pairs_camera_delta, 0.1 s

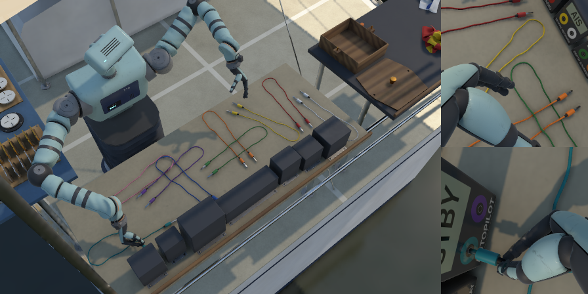R -317 383 1651, 87 43 24, -49 75 45, 0, tips 13 32 105, 14 46 106, 5 37 58. L 80 -236 1824, -17 98 -3, -67 -14 -73, 81, tips 13 10 103, 18 -89 104, 3 -90 105. Base. Camera 1628, -3 -54 -84

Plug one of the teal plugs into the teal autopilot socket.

R: position x=+2 y=+2 z=-2 grip=+1 thumb thumb_x=+1 thumb_y=+12 thumb_z=-4 index index_x=+2 index_y=-12 index_z=-4 middle middle_x=+0 middle_y=+0 middle_z=-1 | L: position x=+0 y=+0 z=+0 | base forward=+0 left=+0 turn_left=+0.0
